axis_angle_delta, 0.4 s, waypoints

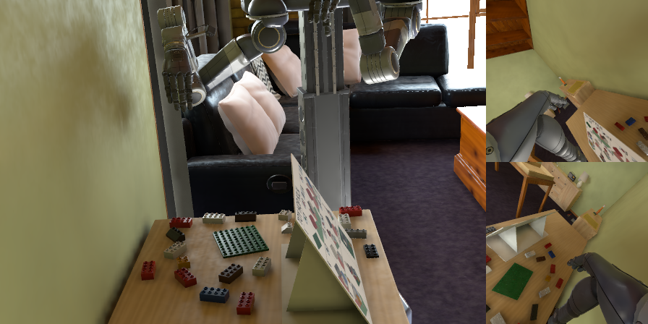R 334 -484 406, 0 0 -100, 100 0 0, 96, tips 15 -12 123, 21 106 124, 4 106 125, -13 107 122, -28 104 102. L 488 -146 593, 34 -22 -91, -78 48 -40, 96, tips 15 12 123, 21 -106 124, 4 -106 125, -13 -107 122, -28 -104 102. Base. Camera 1975 -502 777, -94 9 -32, 12 99 -8

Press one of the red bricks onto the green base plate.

right position: 0.0 0.0 0.0; rotation: -0.77 -0.64 -0.05 0.1
left position: -1.4 -0.4 -1.9; rotation: 0.03 0.79 0.61 3.8
